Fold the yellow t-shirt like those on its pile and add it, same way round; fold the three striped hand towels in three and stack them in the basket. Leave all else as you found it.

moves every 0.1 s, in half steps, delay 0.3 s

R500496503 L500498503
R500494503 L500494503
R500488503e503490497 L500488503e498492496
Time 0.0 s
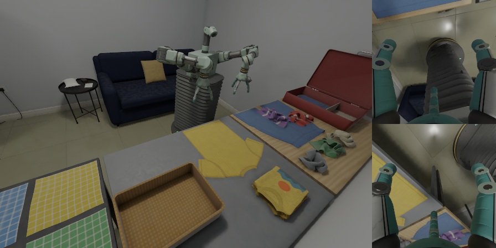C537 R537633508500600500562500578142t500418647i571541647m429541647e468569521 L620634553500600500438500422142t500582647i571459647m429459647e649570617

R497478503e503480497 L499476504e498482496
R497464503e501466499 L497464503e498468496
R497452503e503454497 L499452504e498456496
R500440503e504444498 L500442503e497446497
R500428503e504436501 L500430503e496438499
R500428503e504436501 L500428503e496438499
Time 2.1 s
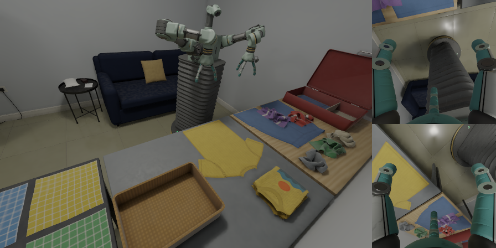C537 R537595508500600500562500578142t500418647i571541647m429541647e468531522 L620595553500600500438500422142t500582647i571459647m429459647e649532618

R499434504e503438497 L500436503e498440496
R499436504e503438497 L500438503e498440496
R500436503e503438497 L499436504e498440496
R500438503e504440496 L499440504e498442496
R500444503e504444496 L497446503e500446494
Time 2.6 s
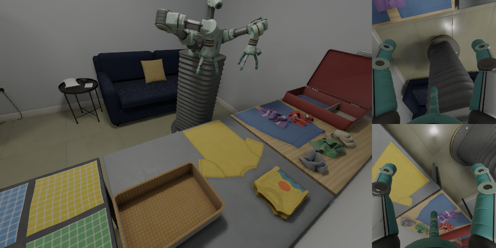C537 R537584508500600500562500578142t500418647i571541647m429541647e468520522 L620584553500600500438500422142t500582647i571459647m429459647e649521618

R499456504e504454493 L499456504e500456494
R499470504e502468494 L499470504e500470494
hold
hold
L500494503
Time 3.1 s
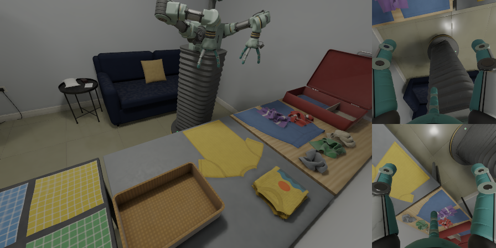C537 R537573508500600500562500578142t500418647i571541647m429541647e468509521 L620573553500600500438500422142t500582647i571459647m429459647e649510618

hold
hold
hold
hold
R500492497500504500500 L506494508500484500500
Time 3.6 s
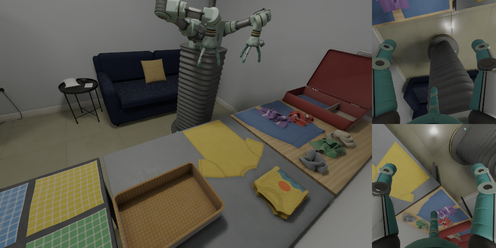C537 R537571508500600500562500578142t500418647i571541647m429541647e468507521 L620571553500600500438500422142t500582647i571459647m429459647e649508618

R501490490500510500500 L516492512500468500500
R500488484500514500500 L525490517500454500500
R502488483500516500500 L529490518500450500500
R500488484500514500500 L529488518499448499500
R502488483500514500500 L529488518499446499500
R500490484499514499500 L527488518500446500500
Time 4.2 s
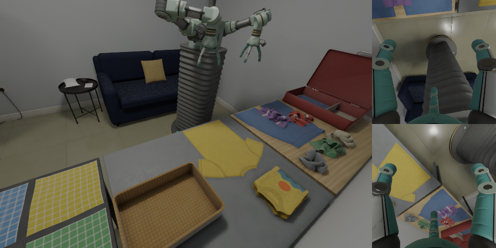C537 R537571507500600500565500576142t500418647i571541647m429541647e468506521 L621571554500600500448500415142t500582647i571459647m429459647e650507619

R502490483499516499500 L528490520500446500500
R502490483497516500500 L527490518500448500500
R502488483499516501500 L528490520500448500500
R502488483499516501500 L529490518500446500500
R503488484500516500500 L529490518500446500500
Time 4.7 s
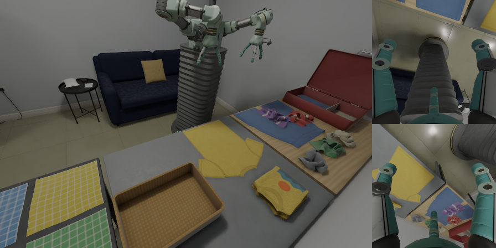C537 R538569503500600500572500569142t500418647i571541647m429541647e469506521 L627569557500600500480500402142t500582647i571459647m429459647e653507623

R503488484500516500500 L529490518500446500500
R502488483500516500500 L528488520500448500500
R502490483500514500500 L527488518500448500500
R502488483500516500500 L527490518500448500500
R502490483500514500500 L528490517500446500500
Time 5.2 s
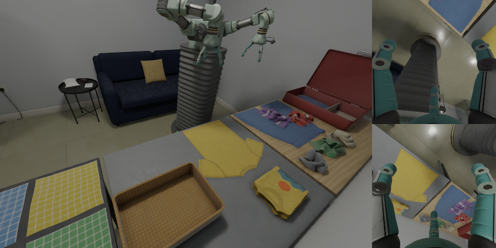C537 R538568499500600500579500561142t500418647i571541647m429541647e471504521 L633568560500600500515500401142t500582647i571459647m429459647e656507627

R502488483499516499500 L529490518500446500500
R502488483499516499500 L529490518500446500500
R502488483499516499500 L528490520500446500500
R502490483500514500500 L528490520500448500500
R502490483500514500500 L528490520501448499500
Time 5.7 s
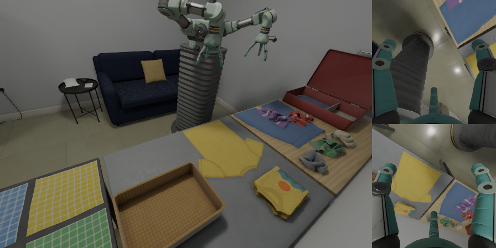C537 R539566495500600500585500553142t500418647i571541647m429541647e473503520 L638566562500600500548500412142t500582647i571459647m429459647e658507630

R502490483500516500500 L528490517501448499500
R502488483500516500500 L528490517500446500500
R502488483499516501500 L528490517499446499500
R500488484499516501500 L528490520499446499500
R502488483497516500500 L528490520500448500500
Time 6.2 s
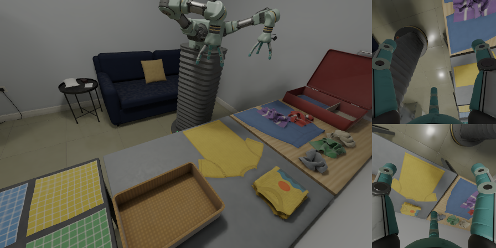C537 R539565491500600500590500544142t500418647i571541647m429541647e474502520 L644565565500600501575500434142t500582647i571459647m429459647e660507634

R500490484499516499500 L528488520500448500500
R502490483500514500500 L528488520500448500500
R502490483500514500500 L528490517500446500500
R502490483500514500500 L529490518500446500500
R502488483500516500500 L529490518500446500500
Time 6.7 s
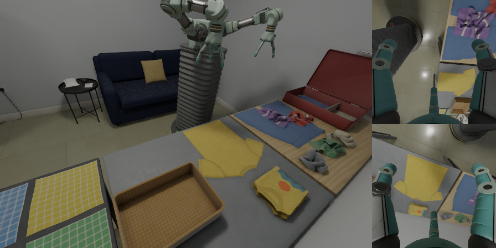C537 R540563487500600500594500535142t500418647i571541647m429541647e477500519 L649564568500600500593500464142t500582647i571459647m429459647e662507638

R503488484500516500500 L528490520500448500500
R503488484500516500500 L527490518500448500500
R503490484499516499500 L527490518500448500500
R502490483499516499500 L528490520500446500500
R502490483499516499500 L529490518500446500500e507508507
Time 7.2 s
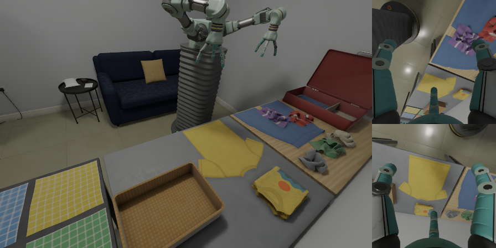C537 R540562483500600500597500525142t500418647i571541647m429541647e479499519 L655562570500600500600500499142t500582647i571459647m429459647e663507641

R502488483500514500500 L529490518500446500500e509510508
R502488483500514500500 L528490517500448500500
R502488483499516501500 L528490520500448500500
R502490483499516501500 L527490518501448499500
R500490484500516500500 L527490518500446500500
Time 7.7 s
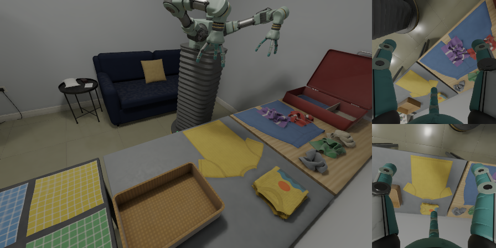C537 R541561479500600500599500515142t500418647i571541647m429541647e481498518 L660561573500600500594500533142t500582647i571459647m429459647e665507644

R500490484500516500500 L527490518500446500500
R500488484499514499500 L527490518499448499500
L519492514500462500500
R501492496500506500500
L505496507500492500500
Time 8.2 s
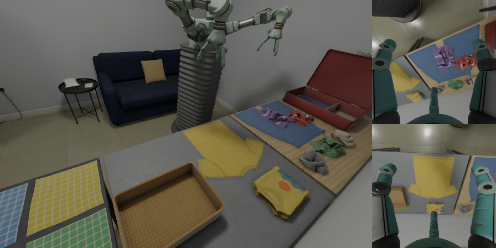C537 R542559475500600500600500505142t500418647i571541647m429541647e484496517 L666559576500600501577500564142t500582647i571459647m429459647e666508646

R500496503500502500500
hold
hold
hold
hold
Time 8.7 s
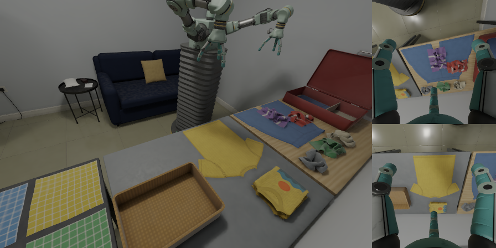C537 R542558474500600500600500500142t500418647i571541647m429541647e485496517 L668558577500600500565500576142t500582647i571459647m429459647e667508648

hold
R498496506 L499498504
R496494507 L498496506
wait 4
L500498506
B501498499
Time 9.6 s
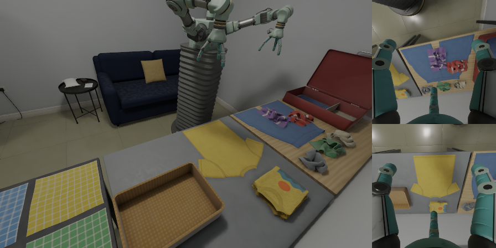C537 R542558474500600500600500500142t500418647i571541647m429541647e485496517 L668558577500600500565500576142t500582647i571459647m429459647e667508648

B504493496
B508484493
B512476489
B515467485
B518460481
L493498493 B521453479
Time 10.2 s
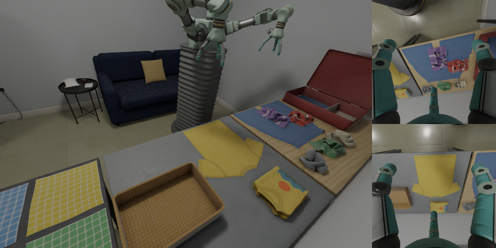C537 R540557473500600499600500499142t500418647i571541647m429541647e483496515 L668558575500600500566500575142t500582647i571459647m429459647e666508644

B524448476
B526443474
R499496504 B528439471
B529436470
B530434469
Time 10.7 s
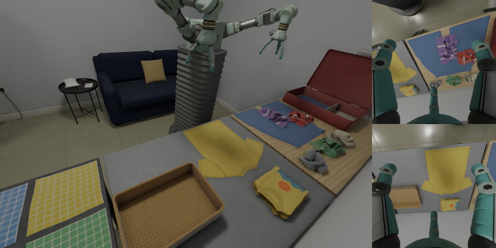C537 R524558450500600500600500493142t500418647i571541647m429541647e470496498 L657558545500600500571500571142t500582647i571459647m429459647e661508615

B531434470
B531434470
B530435470
B528438471
B526442473
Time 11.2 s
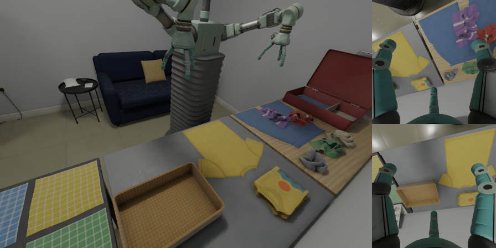C537 R496558420500600500598500483142t500418647i571541647m429541647e447496473 L638558500500600500578500563142t500582647i571459647m429459647e649508570

B524446475
B522452477
B520458480
B517466484
B513473488
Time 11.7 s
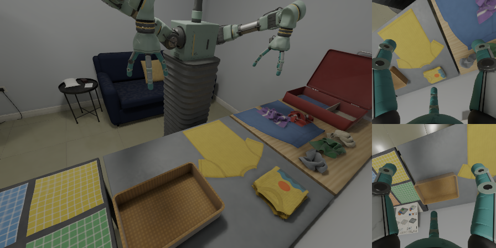C537 R466558394500600500596500473142t500418647i571541647m429541647e423496451 L616558459500600501583500555142t500582647i571459647m429459647e633508529

B509482491
B505489495
hold
hold
hold
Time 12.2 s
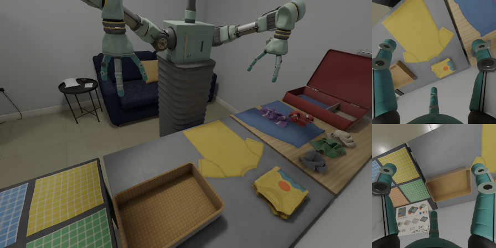C537 R449558380500600500595500468142t500418647i571541647m429541647e409495440 L602558438500600501586500551142t500582647i571459647m429459647e624508507

hold
hold
hold
hold
hold
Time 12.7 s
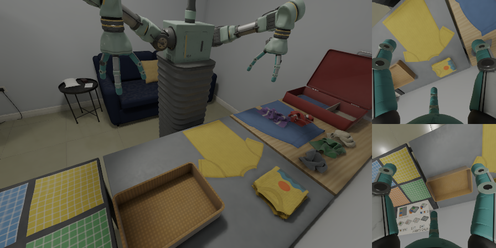C537 R448557381500600499595500468142t500418647i571541647m429541647e408496440 L602558438500600500586500550142t500582647i571459647m429459647e623508505

hold
hold
hold
hold
hold
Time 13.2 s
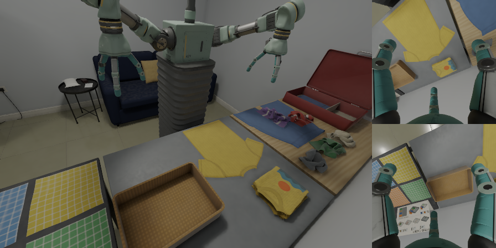C537 R448558380500600500595500468142t500418647i571541647m429541647e408496439 L601558437500600501586500550142t500582647i571459647m429459647e622508505

hold
R499502504 L502502504
R500510506e505514494 L500510506e498516496
R500522506e507526495 L500524506e498528496
R502536504e507540495 L500538506e497544495
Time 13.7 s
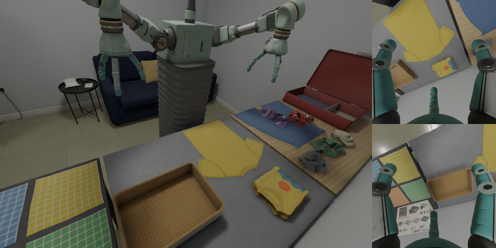C537 R448558380500600500595500468142t500418647i571541647m429541647e408496439 L601558437500600500586500550142t500582647i571459647m429459647e622508505

R502548504e508552494 L502550504e497554495
R500560503e505560494 L500560503e497562495
R500564503e505564494 L500566503e500566494
R499566504e504564493 L500568503e500568494
R500558506e505560494 L500560506e498564496
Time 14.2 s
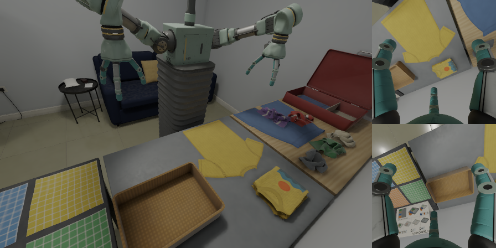C537 R448563380500600500595500468142t500418647i571541647m429541647e408501439 L601563438500600500586500550142t500582647i571459647m429459647e623513505

R500554506e505558494 L502556504e498562496
R502550504e507556495 L502552504e497558495
R502552504e507558495 L500554503e497558495
R500556503e505560494 L500556503e497560495
R500556503e505558494 L500556503e497560495
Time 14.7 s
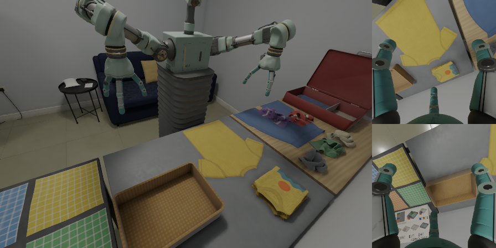C537 R448576380500600500595500468142t500418647i571541647m429541647e408513439 L601576438500600501586500550142t500582647i571459647m429459647e623525505

R500554503e505556494 L500554503e498558496
R502548504e507552495 L499550504e497554495
R500550506e507554495 L500552506e498556496
R500550506e507554495 L500552506e496556496
R499554504e507558495 L502554504e497560495
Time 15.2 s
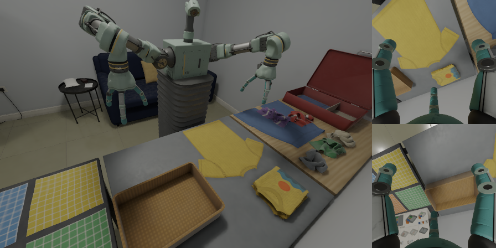C537 R448587380500600500595500468142t500418647i571541647m429541647e408524439 L601587438500600500586500550142t500582647i571459647m429459647e623536505

R500554503e507558495 L500554503e497560495
R500554503e507558495 L500554503e497560495
R500556503e507558495 L500558503e497562495
R502558504e505560494 L500560503e498562496
R502556504e505558494 L500558503e498562496
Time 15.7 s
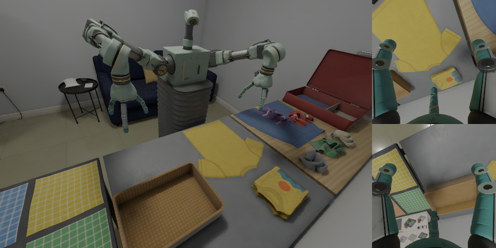C537 R448597380500600500595500468142t500418647i571541647m429541647e408534439 L601597438500600500586500550142t500582647i571459647m429459647e623546505

R502554504e505558494 L500554503e498558496
R500550503e507556495 L500552503e498556496
R499546504e505554497 L502548504e496554496
R499540504e508550499 L502540504e494550498
R499528504e507538498 L499530504e496540496
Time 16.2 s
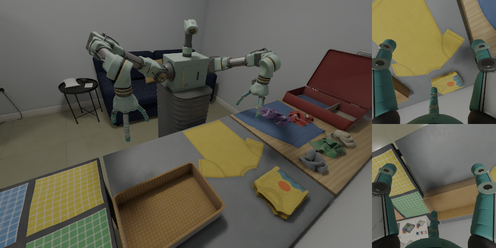C537 R448608380500600500595500468142t500418647i571541647m429541647e408545439 L601609438500600500586500550142t500582647i571459647m429459647e623558505

R500516503
hold
hold
hold
R512504511500492500500t500503500i497498500m503499500 L517520499500504500500t500497500i497502500m503502500
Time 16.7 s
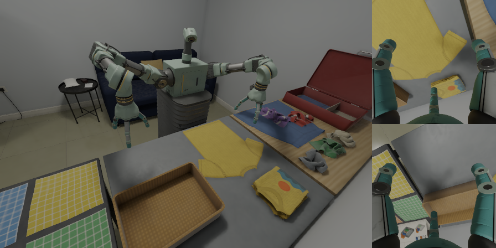C537 R448616380500600500595500468142t500418647i571541647m429541647e408554439 L601616438500600501586500550142t500582647i571459647m429459647e622566505

R524506518500482500500t500512500i490494500m510494500 L532536497500506500500t500488500i490506500m510506500
R536508526500474500500i490494500m510494500 L548554494500508500500t500488500i490506500m510506500
R540510527500472500500t500510500i491495500m509494500 L552558493500510500500t500490500i490505500m510505500
R541510529500472500500t500507499i491495499m509495499 L553560494500510500500t500493500i491505500m509505500
R540510527500472500500t500506500i491495500m509495500 L551560494500510500500t500494500i490506500m510506500
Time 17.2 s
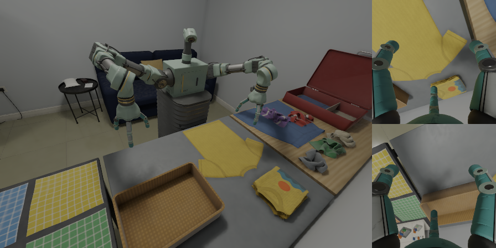C537 R450617382500600500596500472133t500425647i564537647m436537647e408554439 L603619437500600501587500549133t500575647i565463647m435463647e623567505

R539510529500470500500t500505500i491495500m510495500 L551560494499510499500t500495500i490506500m509506500
R540510527500470500500t500506500i490494500m510494500 L549560493499510499500t500494500i491506500m509506500
R541510529500470500500t500507500i490494500m510494500 L552560493497510500500t500493500i490506500m510506500
R541510529500470500500t500508500i490494500m510494500 L552560493499510501500t500492500i490506500m510505500
R541510529500470500500t500508500i490494500m510494500 L552560493500510500500t500492500i490506500m510505500
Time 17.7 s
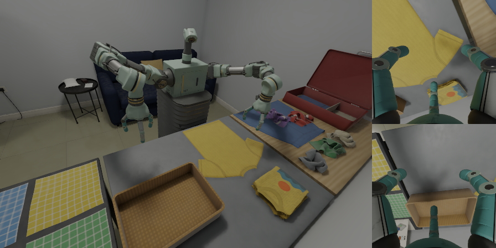C537 R457619386500600500600500491105t500436647i551530647m449530647e409554438 L613631435500600501590500543104t500564647i551471647m449471647e626574505

R539510529500470500500t500508500i490494500m510494500 L552560493500510500500t500492500i490506500m510506500
R540510527501472499500t500508500i490494500m510494500 L552560493499510499500t500492500i489506500m510506500
R540508527500472497500t500508500i489494500m511494500 L552558493499510499500t500492500i489506500m511506500
R541508529501472499500t500511500i491495500m509495500 L552560493499510499500t500489500i494503500m510505500
R539508529500472500500t500512500i495497500m505497500 L549556493500510500500t500488500i495503500m505503500
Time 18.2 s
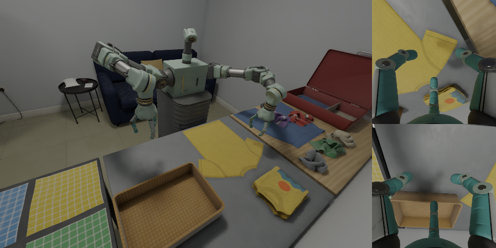C537 R465622391499600500599501511075t500448647i537521647m463521647e412553437 L623643433500600501593500537075t500552647i537479647m463479647e628582504

R528506522500480500500t500512500i496498500m503498500 L535542496500508500500t500488500i497502500m504502500
Rt500509500i499499500 Lt500494499i498501499m502501499
Rt500507498i489493496m511493496 L507508501t500492498i488507496m512507496
Rt500503500i499500500m501500500 Lt500496500i499500500m500501500
Rt500507498i491495497m508495497 L500498503t500493498i492505497m508505497
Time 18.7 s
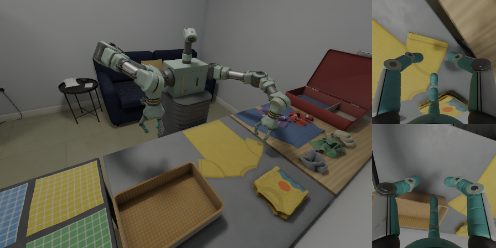C537 R472624395500600500596500527049t500464647i527515647m473516647e415552435 L632653431500600501595500531050t500536647i527484647m473484647e628589502

Rt500501501i504503502m495503502 Lt500484495i484509492m516509492
Ri504502501m496502501 Lt500499500i504498501m496498501
hold
hold
R500498500 L499498501
